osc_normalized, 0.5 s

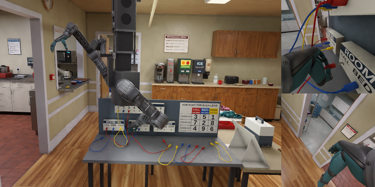R 470 -253 809, 0 0 -100, 100 0 0, 96, tips 15 -12 123, 21 106 124, 4 106 125, -13 107 122. L -128 -121 85, -18 -46 -87, -93 36 0, 2, tips 18 -35 106, 19 -59 108, 6 -45 62, -10 -44 55. Base. Camera 468 1631 812, -35 -92 -19, -93 35 3

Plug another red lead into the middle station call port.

[0.000, 0.000, 0.000, 0.000, 0.000, 0.000, -1.00, 0.000, 0.000, 0.000, 0.000, 0.000, 0.000, 0.000, 0.000, 0.000, 0.000, 0.000, 0.000, -0.007, -0.002, -0.060, 0.000, 0.000, 0.000, 1.00, 0.000, 0.000, 0.000, 0.000, 0.000, 0.000, 0.000, 0.000, 0.000, 0.000, 0.000, 0.000, 0.000, 0.000, 0.000]
